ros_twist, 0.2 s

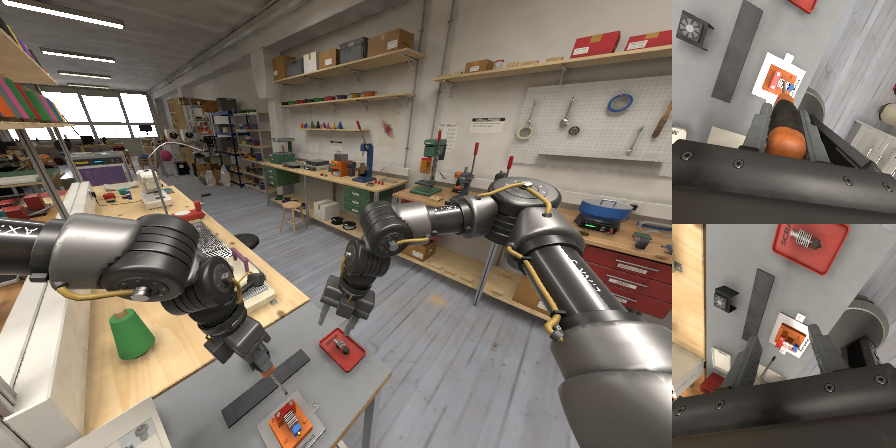R 510 -176 230, 17 27 -95, -50 -80 -32, 56. L 460 0 258, 2 -28 -96, -82 -56 14, 29. Base. Camera 136 -32 673, 85 -33 -40, -36 -93 0

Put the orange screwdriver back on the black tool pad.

right_twist: {linear: {x: -0.056, y: 0.159, z: 0.151}, angular: {x: 0.65, y: 0.54, z: -0.86}}
right_gripper: {position: 0.056}
left_twist: {linear: {x: -0.004, y: 0.037, z: 0.108}, angular: {x: -0.84, y: 0.46, z: 1.42}}
left_gripper: {position: 0.000}
cmd_vel: {linear: {x: 0.000, y: 0.000}, angular: {z: 0.00}}
